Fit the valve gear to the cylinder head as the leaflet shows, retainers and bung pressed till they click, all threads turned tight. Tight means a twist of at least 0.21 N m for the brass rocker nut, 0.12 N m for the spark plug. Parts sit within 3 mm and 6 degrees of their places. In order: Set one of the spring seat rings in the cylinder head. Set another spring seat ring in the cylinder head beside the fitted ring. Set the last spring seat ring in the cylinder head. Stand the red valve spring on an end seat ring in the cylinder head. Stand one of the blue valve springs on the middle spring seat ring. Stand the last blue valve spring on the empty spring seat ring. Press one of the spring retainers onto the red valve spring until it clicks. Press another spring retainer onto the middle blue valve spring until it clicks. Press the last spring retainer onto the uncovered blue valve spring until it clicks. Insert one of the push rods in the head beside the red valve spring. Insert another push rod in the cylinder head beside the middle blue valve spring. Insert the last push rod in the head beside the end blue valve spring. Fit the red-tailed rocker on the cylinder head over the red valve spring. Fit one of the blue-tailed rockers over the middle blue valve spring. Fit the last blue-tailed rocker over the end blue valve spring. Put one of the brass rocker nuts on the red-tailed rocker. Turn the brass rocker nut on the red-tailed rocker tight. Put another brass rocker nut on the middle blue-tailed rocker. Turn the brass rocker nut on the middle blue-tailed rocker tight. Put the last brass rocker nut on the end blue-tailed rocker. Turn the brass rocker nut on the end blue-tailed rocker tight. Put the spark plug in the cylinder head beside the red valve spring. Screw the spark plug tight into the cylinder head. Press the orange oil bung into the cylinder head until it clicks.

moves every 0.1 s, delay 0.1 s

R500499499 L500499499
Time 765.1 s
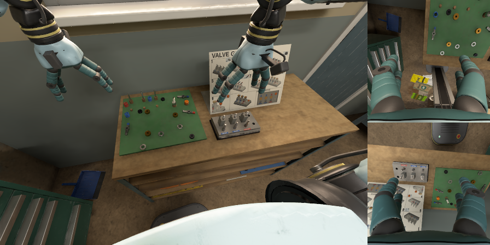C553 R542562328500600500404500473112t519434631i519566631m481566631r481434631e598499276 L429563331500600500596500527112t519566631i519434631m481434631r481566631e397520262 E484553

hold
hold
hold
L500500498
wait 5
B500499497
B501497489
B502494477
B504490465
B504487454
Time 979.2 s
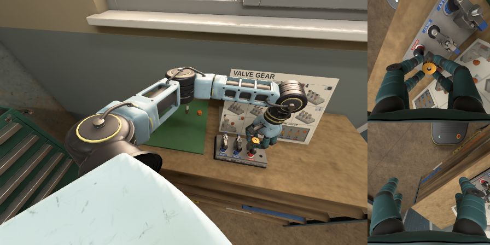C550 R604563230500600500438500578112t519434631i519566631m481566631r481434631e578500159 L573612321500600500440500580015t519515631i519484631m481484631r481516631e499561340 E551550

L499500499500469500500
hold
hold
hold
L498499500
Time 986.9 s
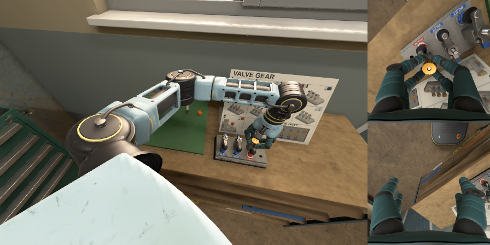C550 R604564230500600500438500578112t519434631i519566631m481566631r481434631e578500159 L573613321500600500422500563015t519516631i519484631m481484631r481516631e499563340 E551550

hold
hold
hold
hold
Lt500495500i500505500m500504500r500495500
L498500499500501499500
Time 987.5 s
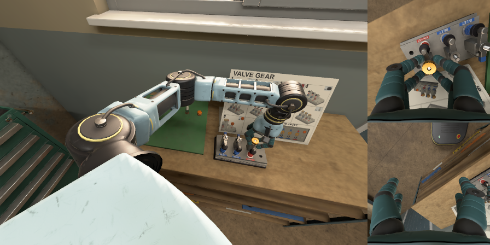C550 R604564230500600500438500578112t519434631i519566631m481566631r481434631e578500159 L573613321500600500415500553015t519515631i519484631m481484631r481516631e499563340 E551550

Lt500495500i500505500m500504500r500495500
L499500500500501500500t500495500i500505500m500504500r500495500
L499499500500501500500t500495500i500505500m500504500r500495500
L499499500500505500500t500495500i500505500m500504500r500494500
L499499499500525500500t500500499i500505500m500504500r500494500
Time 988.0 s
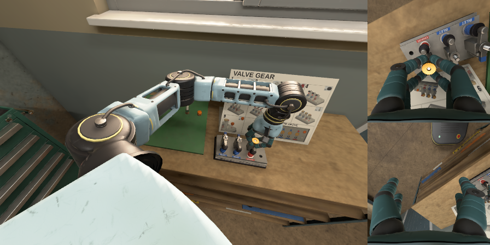C550 R604564230500600500438500578112t519434631i519566631m481566631r481434631e578500158 L573613321500600500416500554002t519509631i519491631m481489631r481510631e499563340 E551550

L499500499500548500500t500498499i500502499m500502499r500497498
L499500499500567500500t500495497i500507496m500506497r500492496
L499500499500576500500t500492497i500510495m500509496r500488494
L499499500500579500500t500492497i500511495m500510496r500487494
L499499499500580500500i500511495m500509496
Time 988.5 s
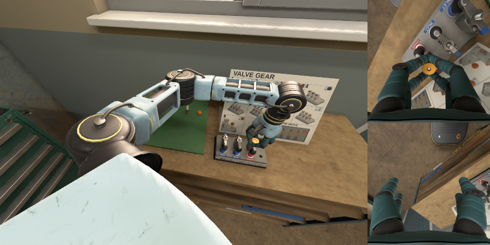C550 R604564230500600500438500578112t519434631i519566631m481566631r481434631e578500158 L573613321500600500472500596000t519506630i519493631m481494630r481507631e498562340 E551550

L499499499500580500500
L499498500500580499500t499494497
L499498500500580499500
L499499500500580499500
L499499500500580500500
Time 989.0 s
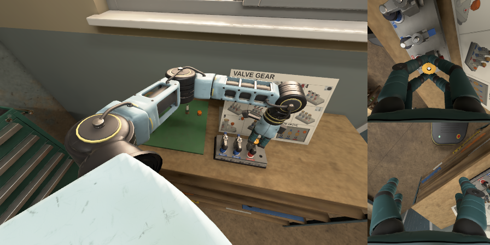C550 R604564230500600500438500578112t519434631i519566631m481566631r481434631e578500158 L573613321500600500564500577000t519505630i519493631m481497629r481504630e498560340 E551550

L499498500500580500500
L499498500500580500500
L499498500500581500500
L499498499500581500500
L499498499500581500500
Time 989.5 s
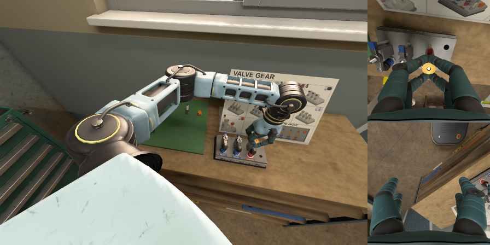C550 R604564230500600500438500578112t519434631i519566631m481566631r481434631e578500158 L573613321499600500595501468000t519505630i519493631m481496629r481504630e499559341 E551550

L500498499500580499500
L499498499499580500500
L499498500500580500500
L499498500500581500500
L499499499500581500500
